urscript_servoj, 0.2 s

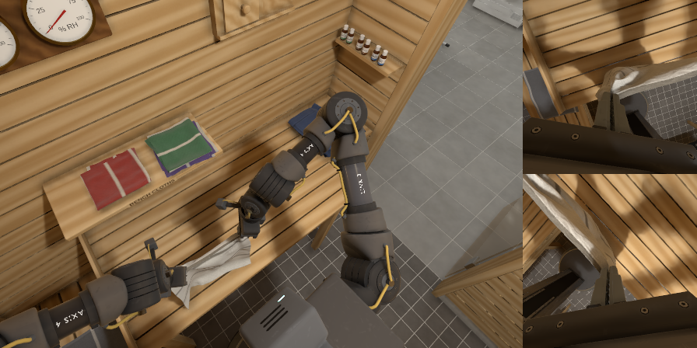R joints 122 31 -105 138 -62 8 -36, 406 -145 329, 15 21 -97, 81 -58 0, 2. L joints 125 18 -110 132 -58 6 -12, 424 89 329, 21 -15 -97, -58 -82 0, 3. Torso joints 806. Base. Camera 122 47 1189, 39 -37 -85, -66 -75 2
servoj([2.1290, 0.5492, -1.8408, 2.4029, -1.0801, 0.1342, -0.6341]) # right
rq_move(250) # right
servoj([2.1874, 0.3126, -1.9161, 2.2957, -1.0182, 0.0969, -0.2063]) # left
rq_move(249) # left
set_torso([0.806])
set_base([0.000, 0.000, 0.0000])

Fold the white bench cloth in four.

servoj([2.0798, 0.5740, -1.8631, 2.3601, -1.0735, 0.0743, -0.7140]) # right
rq_move(255) # right
servoj([2.1373, 0.3236, -1.9383, 2.2531, -1.0088, 0.0400, -0.3071]) # left
rq_move(255) # left
set_base([0.000, 0.000, 0.0004])
